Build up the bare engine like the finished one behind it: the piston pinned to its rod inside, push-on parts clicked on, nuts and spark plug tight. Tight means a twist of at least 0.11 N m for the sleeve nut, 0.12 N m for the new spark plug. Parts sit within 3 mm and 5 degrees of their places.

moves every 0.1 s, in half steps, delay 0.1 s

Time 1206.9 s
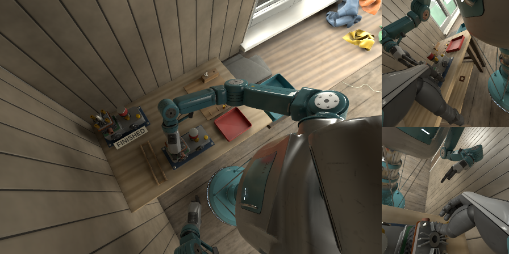C570 R474698296500600498505498400018t516530624i524564625m506564625e536658345 L495706232500600500496500400064t515507624i515400625m507456575e537693168

R448500502
R448502492m500493498
R465500483i499496499
R492500475i499494499m500499500
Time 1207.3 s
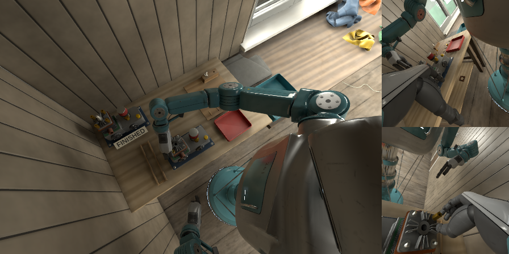C570 R465698295500600497505497400019t515531624i524566626m506563625e529654338 L495706232500600500496500400064t515507624i515400625m507456575e537693168

R522500476i500498500
R541500484e525518533
R550500499i500501500
R550502512
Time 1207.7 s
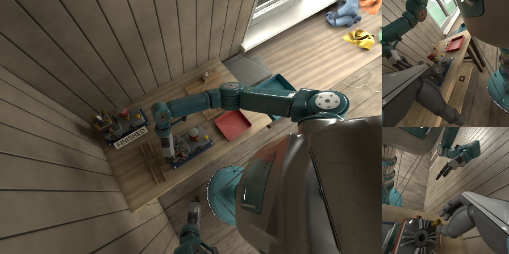C570 R469698292499600498505498400020t511528625i524563625m506563625e530655339 L495706233500600500496500400064t515507624i515400625m507456575e537693168

R533500519t505504499
R508498525
R480500522t501501500
R458502517
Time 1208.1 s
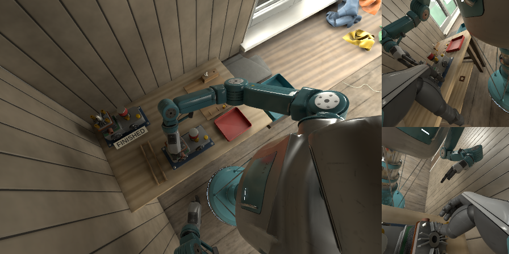C570 R474698296500600498505498400017t515531624i524563625m506563625e536657345 L495706232500600500496500400064t515507624i515400625m507456575e537693168

R446500503t500499501
R448502492
R465500483m500496499
R490500477i499495500m500499500
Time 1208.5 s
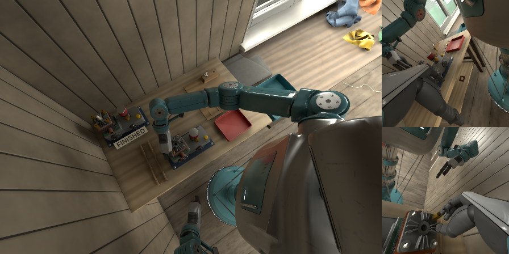C570 R465698295500600497505497400019t515530625i524565625m506564625e529653338 L495706232500600500496500400064t515507624i515400625m507456575e537693168

R520500478i500498500
R542500483t500502499
R553500494t504506499i500501500
R555500505t508512498i500501500
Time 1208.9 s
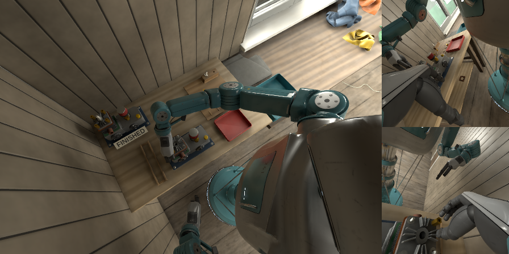C570 R468698292499600498505498400026t508521625i524562625m506563625e530655339 L495706233500600500496500400064t515507624i515400625m507456575e537693168

R533500519t506508499
R507500526t502503500
R478500524t500499500
R459500516
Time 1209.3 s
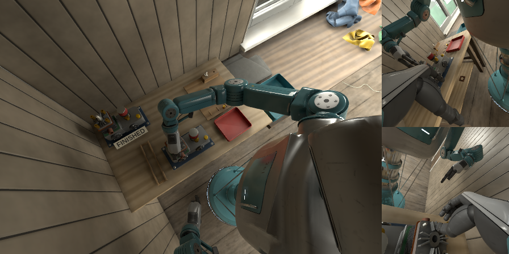C570 R474698296500600498505498400016t516532624i524563625m506563625e536658345 L495706233500600500496500400064t515507624i515400625m507456575e537693168

R448500502
R447502493t499499500
R463500483m499495498
R489500476i499495499m500499499
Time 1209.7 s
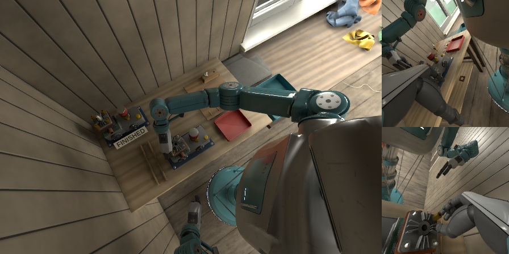C570 R465698295500600497505497400019t516530624i524566626m506563625e529654338 L495706233500600500496500400064t515507624i515400625m507456575e537693168

R520500475i500498500
R541500484
R551500500e535522546
R547500509i500501500m500501501
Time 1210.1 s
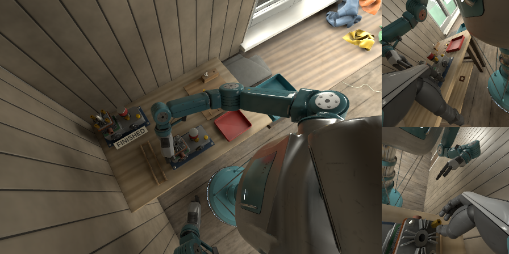C570 R469698292499600498505498400020t511527624i524563626m506563625e530655339 L495706233500600500496500400064t515507624i515400625m507456575e537693168

R516502512501498498500t506505500
R477500512506500499500
R471502505t501501500
R486500502
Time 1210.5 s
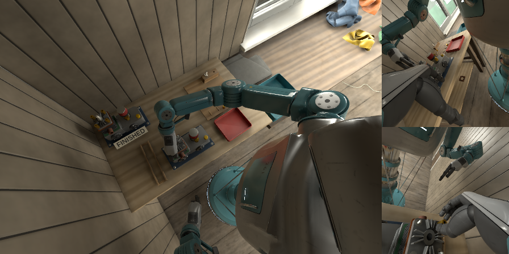C570 R471698294500600500505500400018t516531624i524564626m506564626e533656342 L495706232500600500496500400064t515507624i515400625m507456575e537693168

hold
hold
Rt499500500
hold
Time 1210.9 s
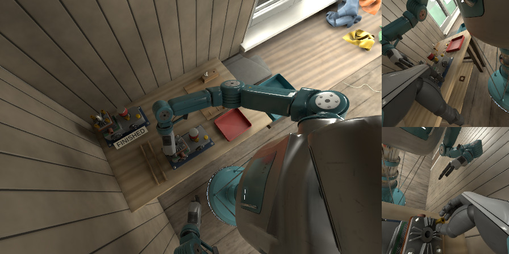C570 R470698294500600500505500400018t516531624i524564626m506564626e531655341 L495706233500600500496500400064t515507624i515400625m507456575e537693168

Rt500502500i500497500m500496500
Rt500505500i500494500m500494500
Rm500494500
Rt500504500i500494500m500494500
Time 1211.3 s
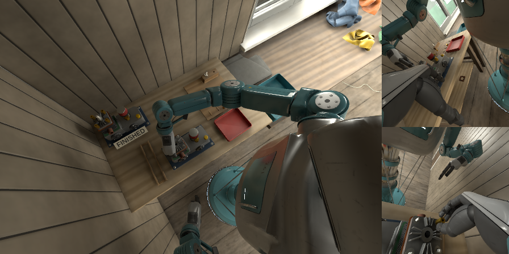C570 R470698294500600500505500400011t515533624i524560626m506560626e531655341 L495706233500600500496500400064t515507624i515400625m507456575e537693168

Rt500499500i500494500m500499499
Rt501508497i499495498m500495497
Rt502518493i498493496m499491495
Rt502522492i497492496m499489495
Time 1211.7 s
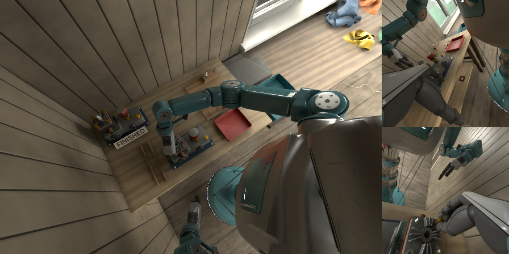C570 R470698294500600500505500400008t516535624i524556626m507558625e531655341 L495706232500600500496500400064t515507624i515400625m507456575e537693168

R500500500500504500500t501516494i498493497m499491496
R498500499500528500500t501515495
R498500499500556500500
R500500500499570502500t501516494i498492497
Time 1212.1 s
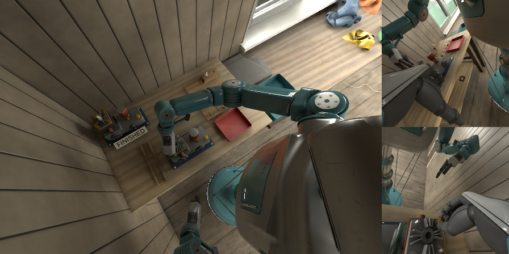C570 R470698294500600501492501400006t515536624i524557625m506558625e533656343 L495706233500600500496500400064t515507624i515400625m507456575e537693168

R500500500499572502500t502519493i498491497m500491496
R498498499500572500500t503516494i498492497m500492496
R497498500498572499500t505518494i498492497m500490496
R497500500497574500500t506519493i498492497m500490495
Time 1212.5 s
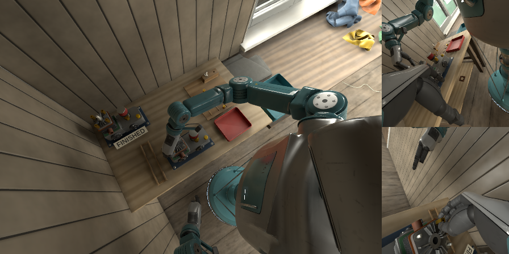C570 R470699294500600501443501418004t512537623i524556625m506557625e542661350 L495706233500600500496500400064t515507624i515400625m507456575e537693168

R497500500500574500500t506522491i498490496m499488494
R497500500500574500500t507522491
R496498502500574500500
R496498502500574500500t509521491
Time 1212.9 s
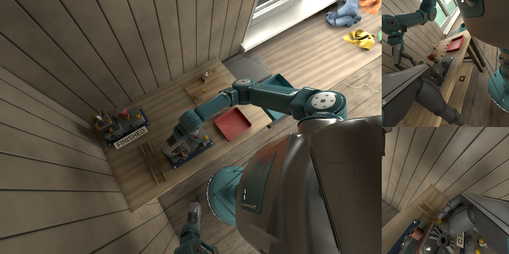C570 R470699294500600500410500457003t511538623i525554624m506557625e546666351 L495706233500600500496500400064t515507624i515400625m507456575e537693168

R496498502500570500500
R495498503500554500500t511521492i497493497
R495498503501538498500
R495498503501528498500
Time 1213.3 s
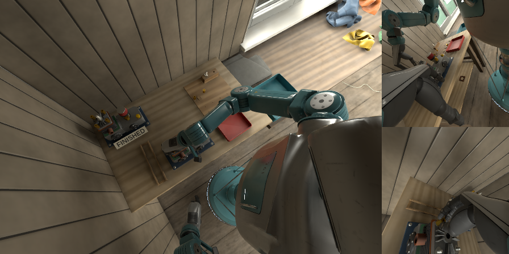C570 R470699294500600499400500498002t509538623i525553624m505557625e546671345 L495706232500600500496500400064t515507624i515400625m507456575e537693168

R499500502500494500500t513521491
hold
hold
Rt513521491i497492496
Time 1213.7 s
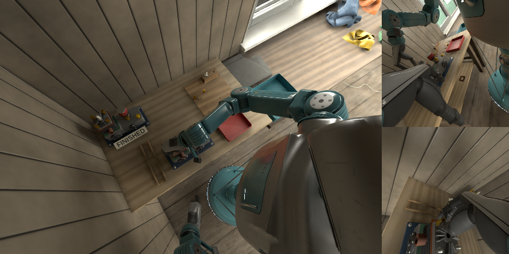C570 R470699294499600499400499498002t510538623i524554624m505558625e546671344 L495706233500600500496500400064t515507624i515400625m507456575e537693168

hold
Rt510515495i498494498m500491496
Rt503505499i499498500m500497499
Rt500499500i500501500m500501500
Rt500499500m500501500
Rt501499500i500503500m500502500
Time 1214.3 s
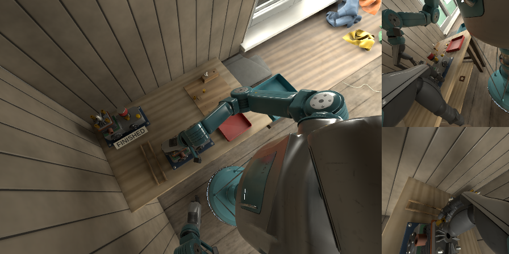C570 R470699294499600499400499498004t509536623i524554625m505558626e546671344 L495706232500600500496500400064t515507624i515400625m507456575e537693168

Rt501498500i500503500m500502500
Rt503494500i500508500m500506500
Rt505489500i501512500m501508500
Rt504492501i499512501
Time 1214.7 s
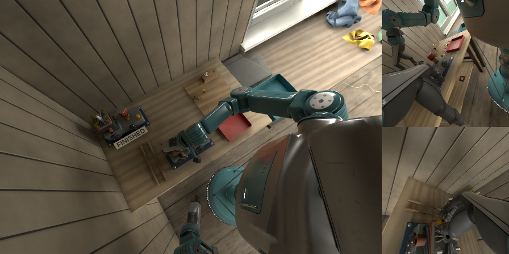C570 R470699294499600499400499498012t510533623i525559625m505562626e545671344 L495706233500600500496500400064t515507624i515400625m507456575e537693168

Ri499506501
Rt501499501
Rt501500500i500499500
R500498500i500499500
R500482500
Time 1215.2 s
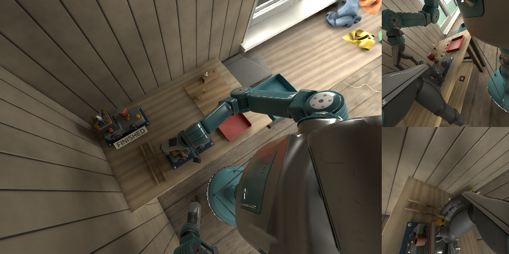C570 R470699294500600500400500498028t514525624i524569626m506568626e545671344 L495706233500600500496500400064t515507624i515400625m507456575e537693168

R502464504
R510444523500498500500
R518440551499496502500
R529476585500494503500
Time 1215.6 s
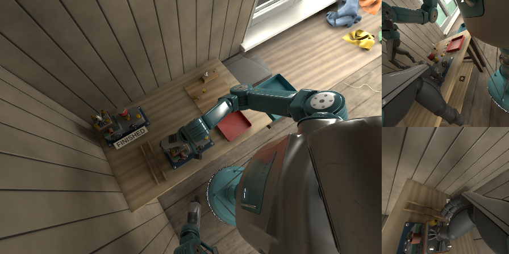C570 R471690297499600499400499497028t515525624i524568626m506568626e544669346 L495706232500600500496500400064t515507624i515400625m507456575e537693168

R537520607500492503500
R543546616499490502500
R543552616499490502500e605488571
R543554616500492503500e602478561
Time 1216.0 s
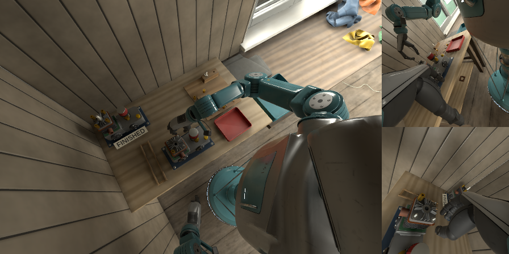C570 R479694319497600499400497491028t515525624i524568626m506568626e559667360 L495706233500600500496500400064t515507624i515400625m507456575e537693168

R540552617500492503500
R542552618500490503500
R542552618500490503500
R543552616500492503500
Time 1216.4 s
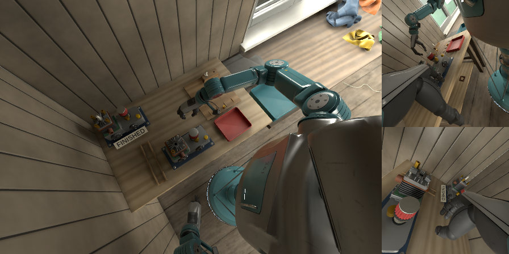C570 R488705343495600499401495484028t515525624i524568626m506568626e580662371 L495706233500600500496500400064t515507624i515400625m507456575e537693168

R541552615500492503500
R540552617502492501500
R542552618502492501500
R543552616500490503500
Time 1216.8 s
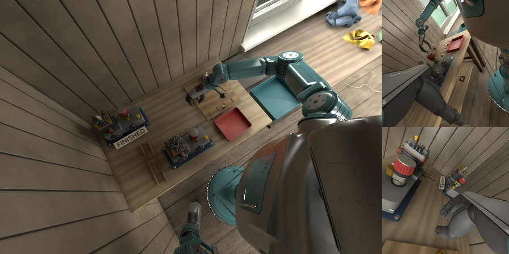C570 R495714365494600498402494479028t515525624i524568626m506568626e592656375 L495706233500600500496500400064t515507624i515400625m507456575e537693168

R541552615500490503500
R537550607500490503500
R533544596502492501500
R526532570502494501500
